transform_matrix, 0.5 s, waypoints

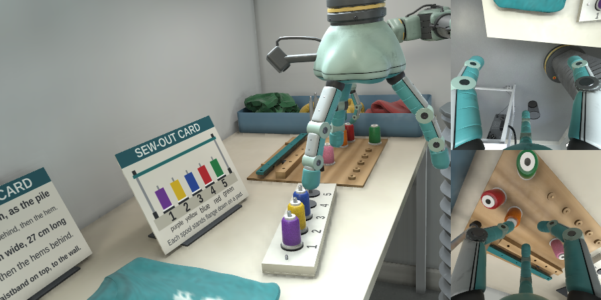R 235 -630 109, 0 1 -100, 41 91 1, 46, tips 0 -31 147, 27 15 147, -27 16 147. L 554 318 322, 0 0 -100, 0 -100 0, 142, tips 0 82 147, 71 -41 147, -71 -41 147. Camera 753 822 506, -9 -95 -29, -99 12 -11
right matrix: -0.911 0.413 0.004 0.235 0.413 0.911 0.008 -0.630 -0.001 0.009 -1.000 0.109; gripper: 0.046; thumb: 0.000 -0.031 0.147; index: 0.027 0.015 0.147; middle: -0.027 0.016 0.147
left matrix: 1.000 0.001 -0.002 0.554 0.001 -1.000 0.000 0.318 -0.002 0.000 -1.000 0.322; gripper: 0.142; thumb: 0.000 0.082 0.147; index: 0.071 -0.041 0.147; middle: -0.071 -0.041 0.147

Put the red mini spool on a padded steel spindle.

right matrix: -0.890 0.457 -0.004 0.191 0.457 0.890 -0.002 -0.704 0.003 -0.004 -1.000 0.096; index: 0.026 0.015 0.147; middle: -0.027 0.016 0.146
left matrix: 1.000 0.004 -0.002 0.554 0.004 -1.000 -0.001 0.319 -0.002 0.001 -1.000 0.321
